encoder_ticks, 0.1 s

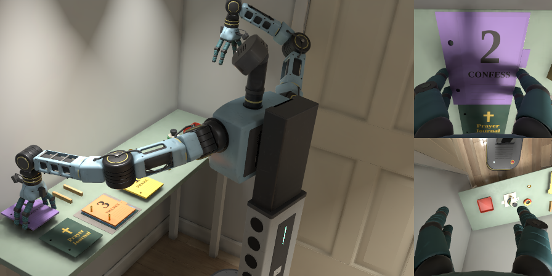R joints 150 49 -114 89 128 -114 -50, 407 -267 415, 0 0 -100, 0 100 0, 112, tips 19 -66 131, 19 66 131, -19 66 131, -19 -66 131. L joints 54 79 -57 58 -94 84 -99, 415 643 44, 1 0 -100, 24 -97 0, 111, tips 19 63 131, 19 -64 130, -19 -64 130, -19 63 131. Torso joints 643. Base. Camera -856 1266 1104, 58 -66 -48, -72 -69 8
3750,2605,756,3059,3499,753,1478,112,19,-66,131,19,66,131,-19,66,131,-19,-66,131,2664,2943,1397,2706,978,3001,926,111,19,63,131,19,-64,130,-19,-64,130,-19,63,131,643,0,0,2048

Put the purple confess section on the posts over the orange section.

3751,2606,756,3060,3499,753,1478,112,19,-66,131,19,66,131,-19,66,131,-19,-66,131,2620,3073,1386,2934,1046,2977,1042,96,19,48,134,19,-42,135,-19,-42,135,-19,43,135,643,0,0,2048
